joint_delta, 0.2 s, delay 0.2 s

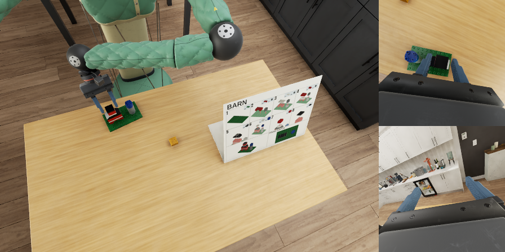R joints 56 57 -9 131 46 -76 -136, 688 -381 677, 99 15 -7, 14 -98 -14, 110. L joints 83 3 -103 117 -132 100 123, 553 -215 117, 56 7 -82, 12 -99 0, 48. Torso joints 680. Camera 1038 -111 857, -35 21 -91, 39 92 6

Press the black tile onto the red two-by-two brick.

L500500500499501500499496
